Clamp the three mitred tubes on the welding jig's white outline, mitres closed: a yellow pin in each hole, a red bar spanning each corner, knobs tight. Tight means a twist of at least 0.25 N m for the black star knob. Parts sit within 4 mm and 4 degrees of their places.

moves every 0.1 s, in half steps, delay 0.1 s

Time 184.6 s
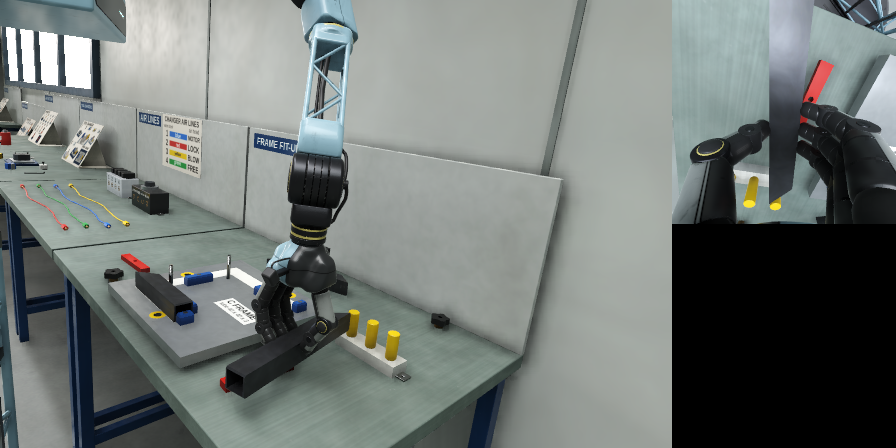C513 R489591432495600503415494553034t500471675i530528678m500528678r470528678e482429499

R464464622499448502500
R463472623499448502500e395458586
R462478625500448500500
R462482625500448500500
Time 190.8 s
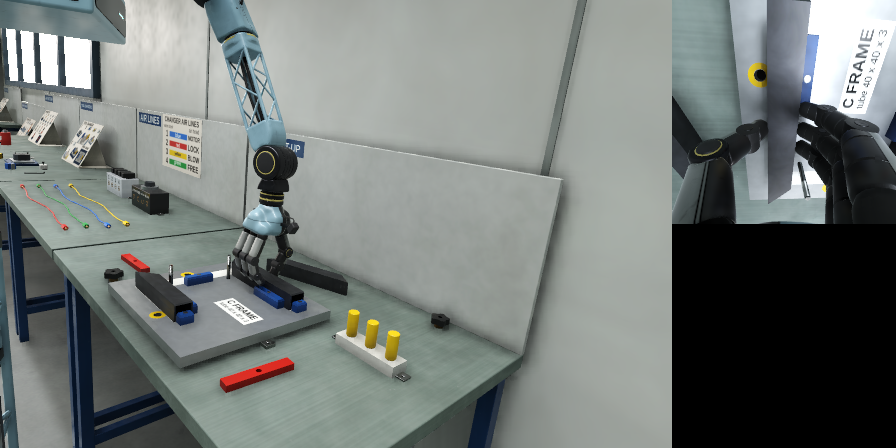C513 R463598517496600496427494432035t500468676i530527678m500527678r470527678e418425540

Ri500486496m500486496r500486496
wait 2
R499498497
R498498495
hold
R498498495
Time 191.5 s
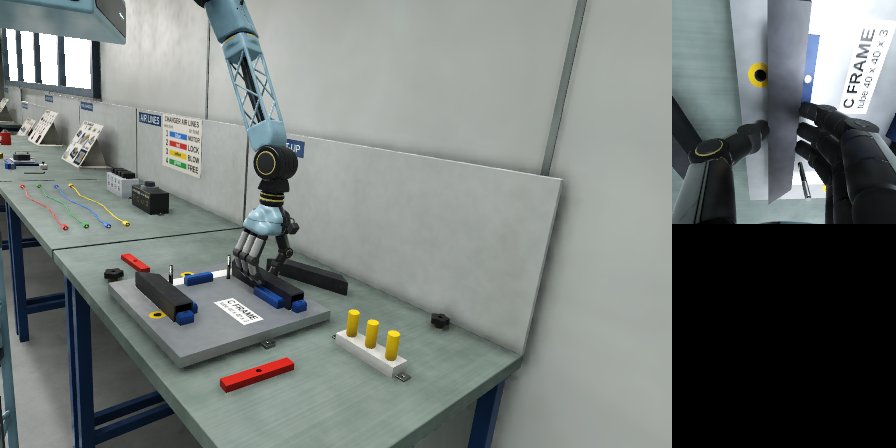C513 R463598517496600496427494432034t500469675i530526678m500526678r470526678e418425540

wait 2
Rt500514496i500493498m500493498r500493498
R499496497t500501500i500499500m500499500r500499500
Rt500499500i500501500m500501500r500501500
hold
Rt500500499i500501500m500501500r500501500
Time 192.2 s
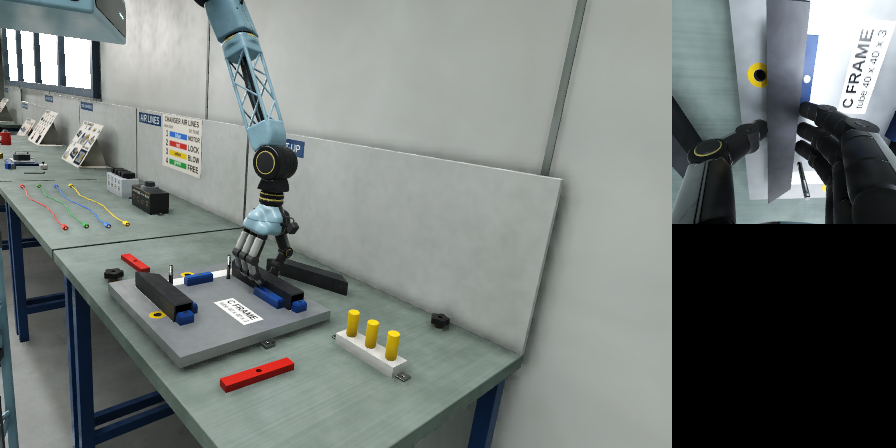C513 R463598517496600496427494432038t500466676i530527678m500527678r470528678e418425540

Ri500502500m500502500r500502500
Rt500497500i500505500m500505500r500505500
Rt500493500i500508500m500508500r500508500
Rt500492500i500507500m500507500
Rt500496500
Rt500499500r500502500
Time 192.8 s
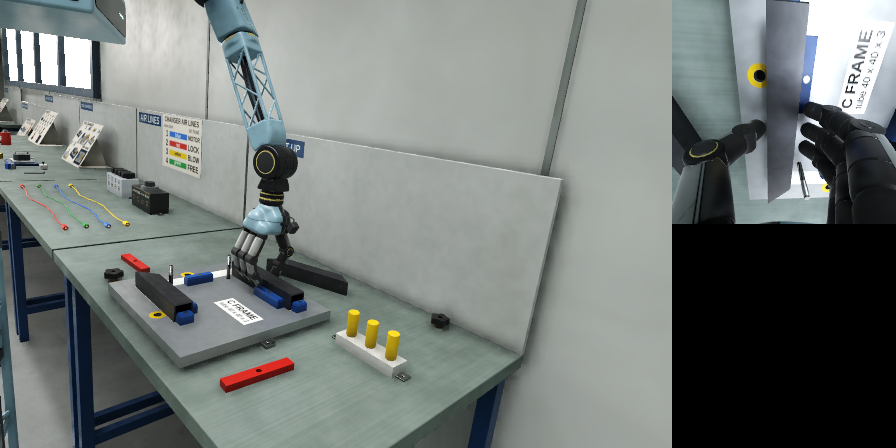C513 R463598516496600496427494432050t500461676i530534678m500534678r470534678e418425540

Rt500502500
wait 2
Rt500502500i500496500m500496500r500496500
Rt500506500i500493500m500493500r500493500
Rt500509500i500490500m500490500r500490500
Rt500511500i500495500m500495500r500495500
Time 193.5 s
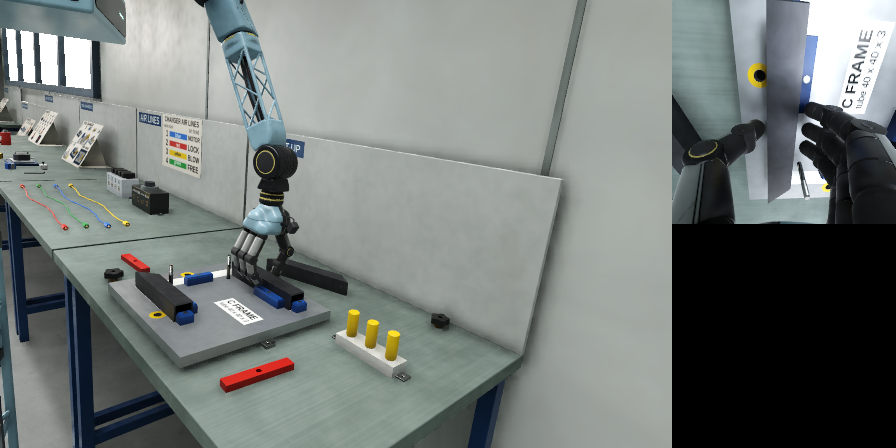C513 R463598517496600496427494432047t500462676i530533678m500533678r470533678e418425540

Rt500501500i500495500m500494500r500495500
Rt500502499i500499499m500499499r500499499
Rt500512496i500493498m500493498r500494498
Rt500523492i500489497m500489497r500490497
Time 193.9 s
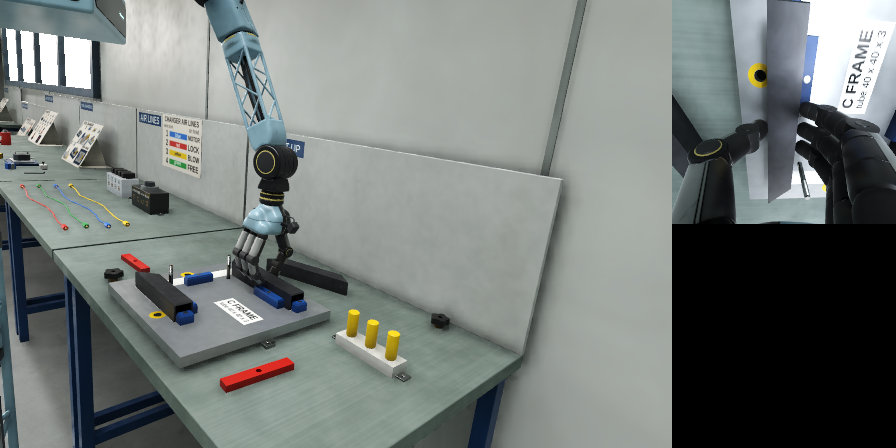C513 R463598517496600496427494432038t500466676i530527678m500527678r470527678e418425540

Rt500528490i500487496m500487496r500487496
hold
Rt500527490i500486496m500486496r500486496
R498498499
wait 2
R497498496
R497498494
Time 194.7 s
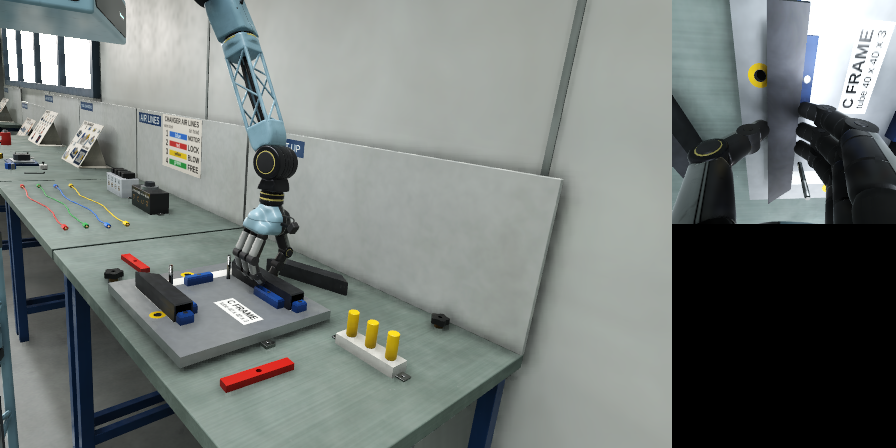C513 R463598517496600496427494432034t500469675i530526678m500526678r470526677e418425540

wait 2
R498496495t500521493i500490497m500490497r500491497
R499496497t500507498i500497499m500497499r500497499
Rt500499500i500501500m500501500r500501500
hold
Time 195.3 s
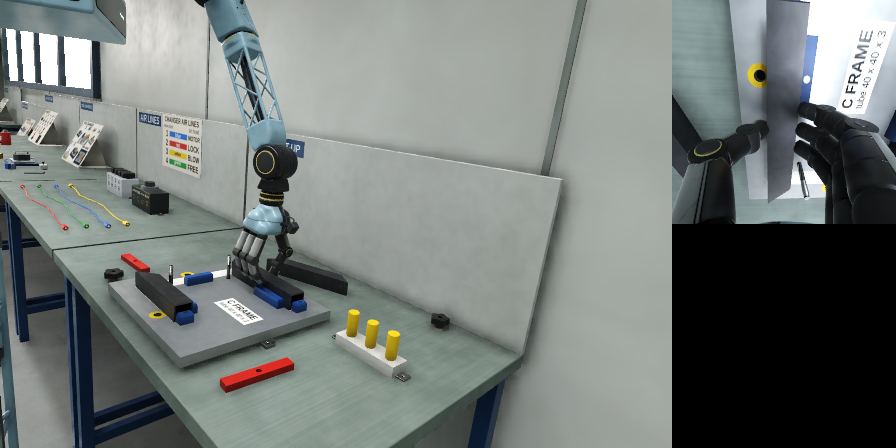C513 R463598516496600496427494432035t500468675i530525678m500526678r470526677e418425540

Ri500501500m500501500r500501500
Rt500501500i500501500m500501500r500501500
R500498500t500499500i500503500m500503500r500503500
Rt500494499i500509500m500509500r500508500
Rt500493499r500508500
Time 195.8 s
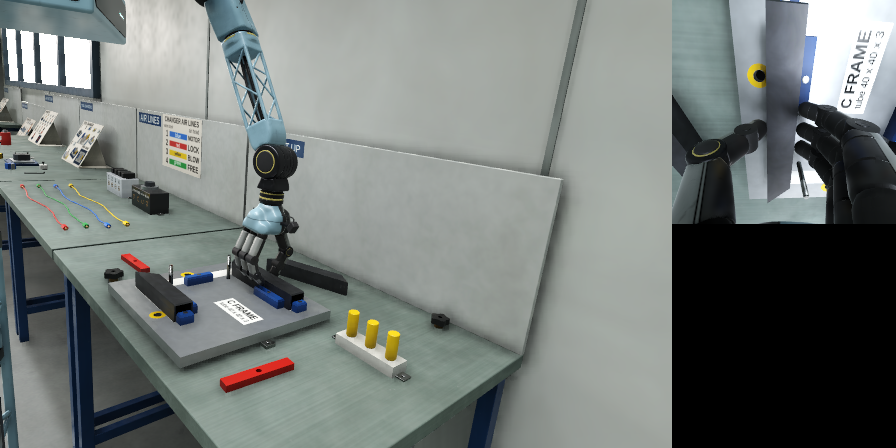C513 R463597516496600496427494432039t500465676i530527678m500528678r470528677e418425540

Rt500495500
Rt500499500i500503500m500503500r500503500
Rt500501500
Rt500502500
hold
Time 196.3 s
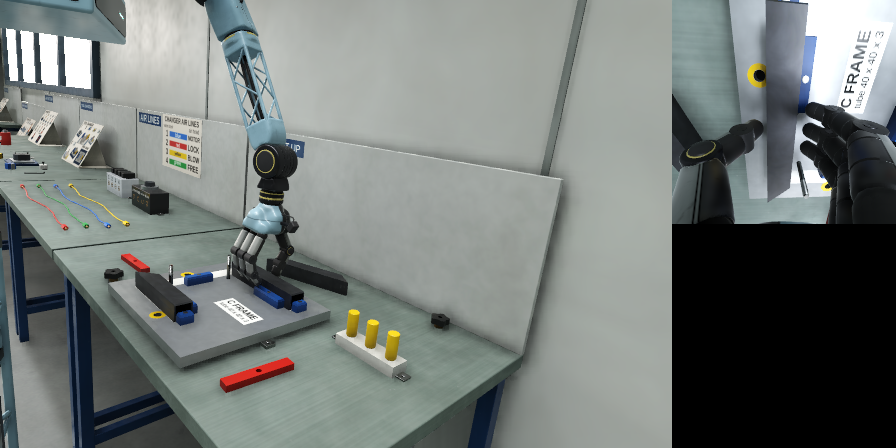C513 R463597516496600496427494432053t500460675i530536678m500536678r470536678e418425540

hold
R500480500500498500500t500498500i500503500m500503500r500504500
R505460507e487466502
R521450529500494500500i500503500m500503500e486462501
R539454555500488500500e486472501
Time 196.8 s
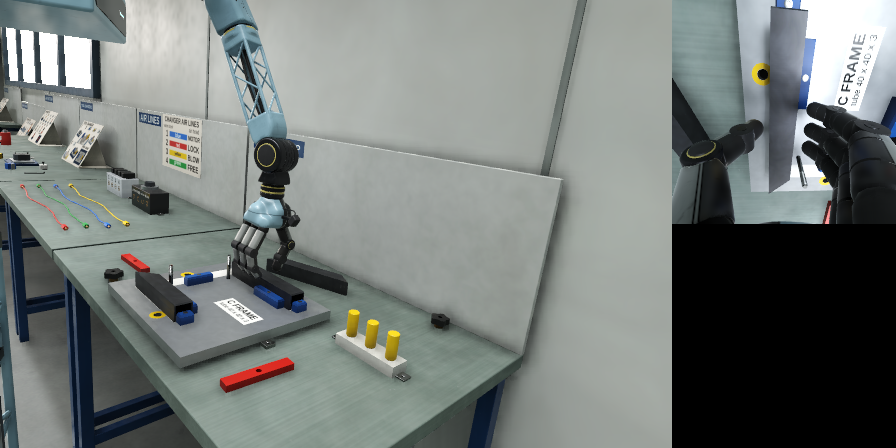C513 R463592517496600496428494431055t500459675i530538678m500538678r470539678e417421540

R556472582500482500500
R566486601500480500500
R571504604500478500500
R573512605500478500500
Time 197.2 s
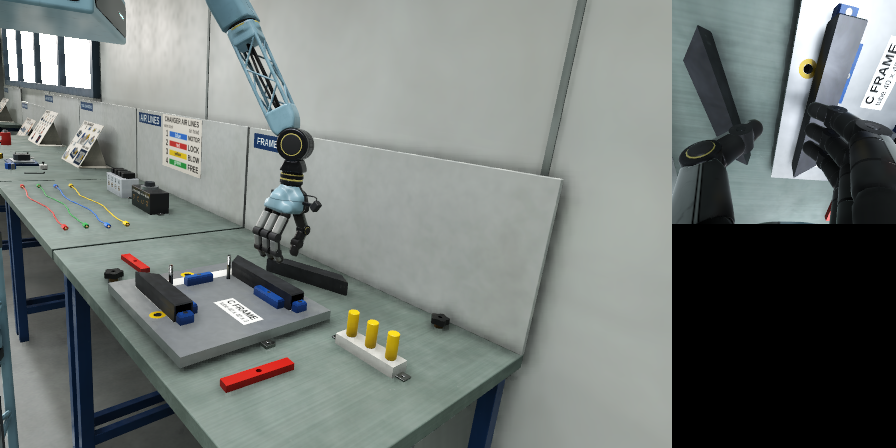C513 R475587534496600495437494423057t500459675i530539678m500539678r470539678e415420541

R570522599500478500500
R561528589501480498500
R546530566503486499500
R529528543503492499500
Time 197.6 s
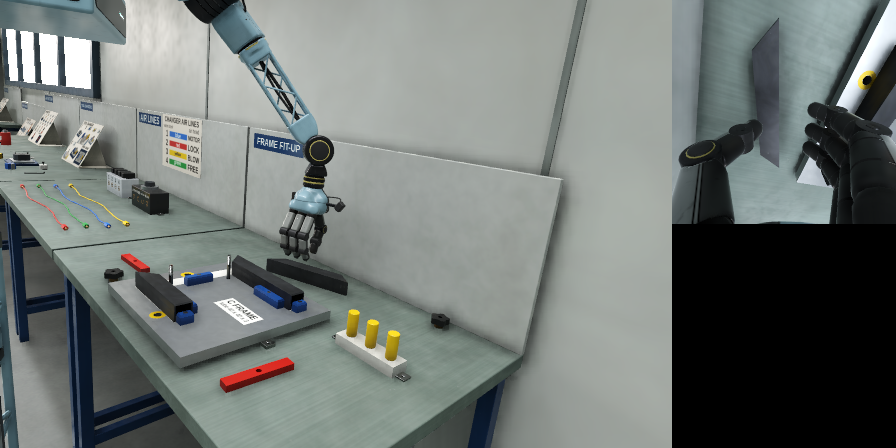C513 R488592553497600493449493414057t500459675i530539678m500539678r470539678e416433540

R515518519
hold
hold
hold
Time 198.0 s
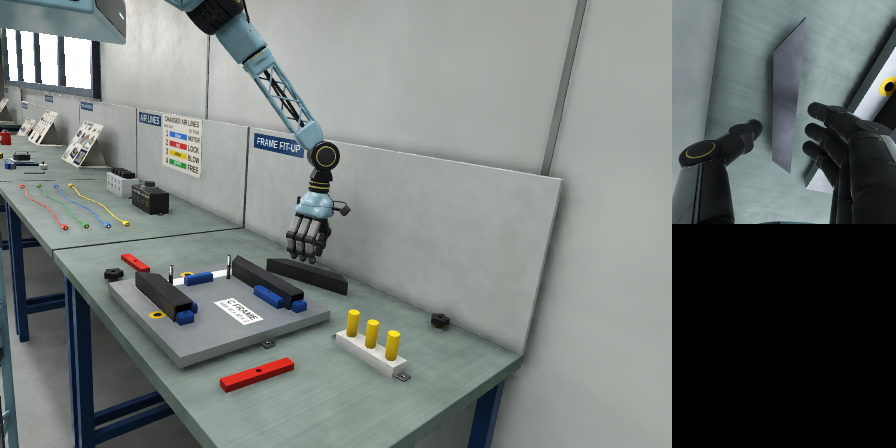C513 R491595557497600494451493413057t500459675i530539678m500539678r470539678e419440539

hold
hold
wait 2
R500514496
R499530493
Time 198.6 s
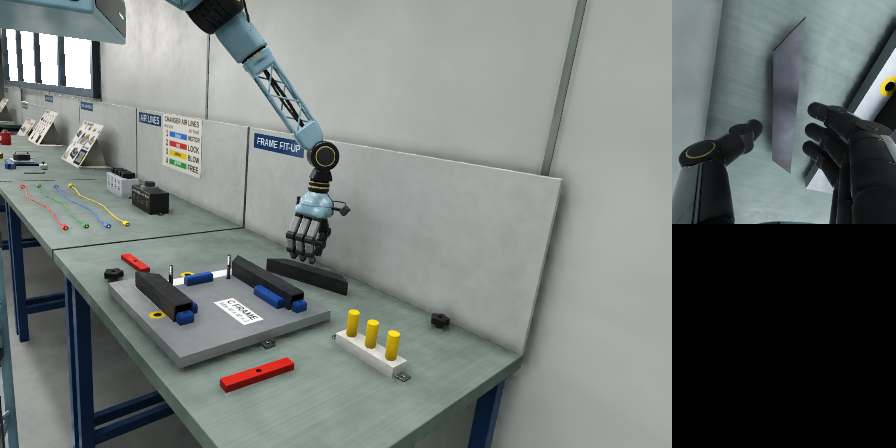C513 R491595557497600495451494413057t500459675i530539678m500539678r470539678e419439539

R500544491
R502542496
R500538496
R500528500
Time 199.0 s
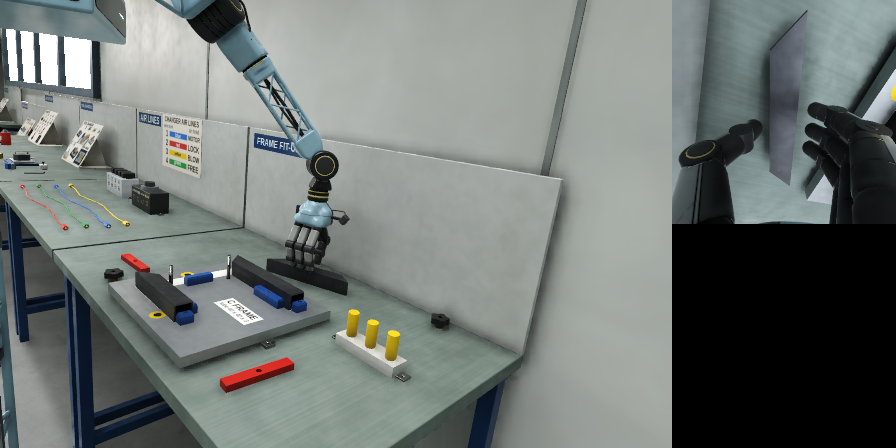C513 R491602556497600494451493413057t500459675i530539678m500539678r470539678e420445538

hold
hold
R499498502
hold
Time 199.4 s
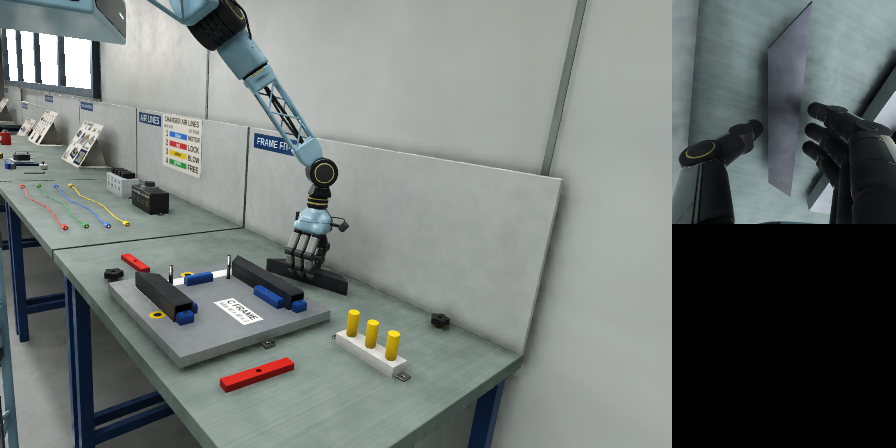C513 R491606556497600494451494413057t500459675i530539678m500539678r470539678e421449537

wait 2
Rt500501500i500499500m500498500r500499500
Rt500505500i500495500m500495500r500496500
Rt500508500i500492500m500492500r500492500
Rt500511500i500489500m500490500r500489500
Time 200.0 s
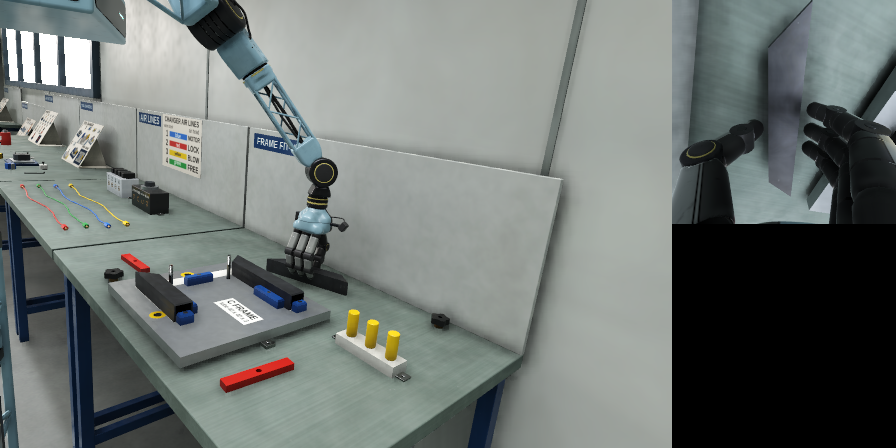C513 R491606556497600495451494413052t500461675i530537678m500537678r470537678e421449538

Rt500511500i500489500m500489500r500489500
Rt500503500i500499500m500498500r500499500
Rt500510497i500496499m500496499r500497499
Rt500520493i500491497m500491497r500492498
Rt500526490i500487496m500487496r500488497
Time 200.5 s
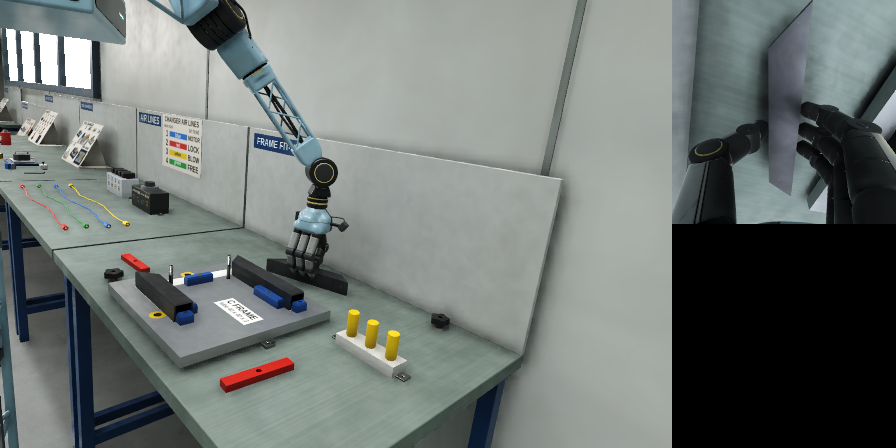C513 R491606556497600495451494413037t500468676i530529678m500529678r470529678e421449538

Rm500487496
Rt500526490i500486496m500485496r500487496
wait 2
R499478497
R496454495500502500500
R478422490501518498500
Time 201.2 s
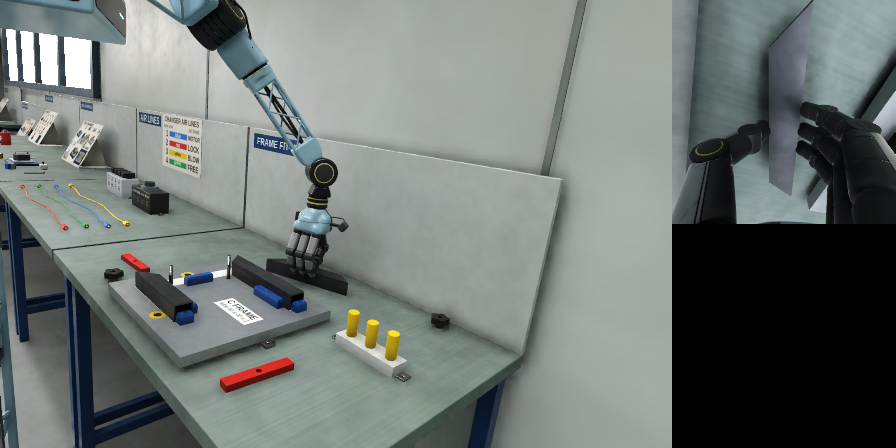C513 R491605556497600494450494413034t500470675i530528677m500528678r470528677e421448538

R452402479500534500500
R424402468500554500500
R408416460500566500500
R396432453499576502500
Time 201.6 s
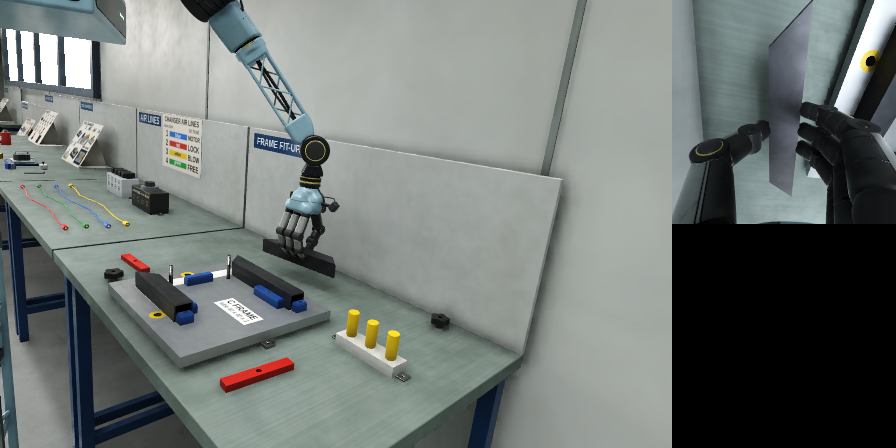C513 R483589553497600496433495426034t500470675i530528677m500528678r470528677e413430541

R390442450499580502500
R387454448499582502500e426434503
R385462447497582501500e432444500
R383470448499584502500e441444496
